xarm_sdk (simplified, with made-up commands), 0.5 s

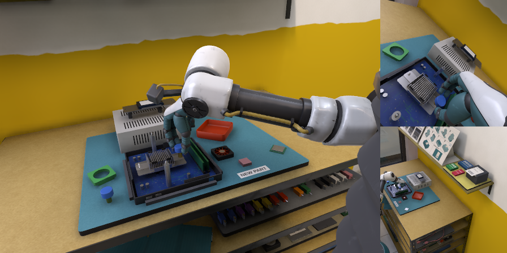R 417 -358 70, 1 1 -100, 76 -65 0, 29, tips 15 25 125, 24 69 125, 6 69 125, -10 41 65, -22 39 59. Base. Camera 233 118 356, 28 -86 -42, -96 -27 -7
arm.set_servo_cartesian([417.3, -358.2, 70.2, 180.0, -0.9, 49.3])
arm.set_gripper_position(260)
arm.move_thumb(15.0, 24.6, 124.6)
arm.move_index(24.0, 69.0, 125.2)
arm.move_middle(6.5, 68.9, 125.0)
arm.move_ring(-9.9, 41.0, 65.2)
arm.move_little(-21.8, 38.8, 59.0)
base.move(0.0, 0.0, 0.0)

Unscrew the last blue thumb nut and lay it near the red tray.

arm.set_servo_cartesian([417.6, -358.9, 69.4, 180.0, 0.0, -11.5])
arm.set_gripper_position(259)
arm.move_thumb(15.7, 24.0, 124.7)
arm.move_index(24.0, 69.1, 125.2)
arm.move_middle(6.4, 68.5, 125.4)
arm.move_ring(-9.9, 40.0, 65.8)
arm.move_little(-21.5, 38.9, 58.7)
base.move(-0.1, 0.0, 0.0)
